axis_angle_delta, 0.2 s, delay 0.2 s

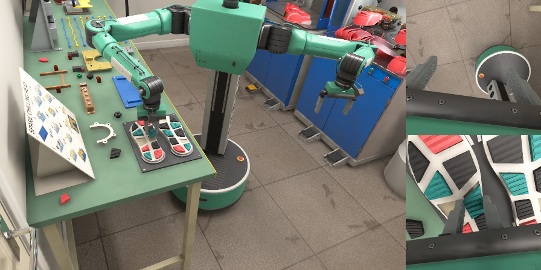R 589 -164 916, 0 0 -100, -46 89 0, 29. L 346 527 1053, 0 0 -100, 29 -96 0, 110. Base. Camera 1475 225 1700, -76 -15 -63, -27 96 9

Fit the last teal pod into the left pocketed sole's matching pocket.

right position: 0.0 -0.1 -0.2; rotation: 0.80 -0.48 -0.35 0.1; gripper: 1.6
left position: 0.0 0.0 0.0
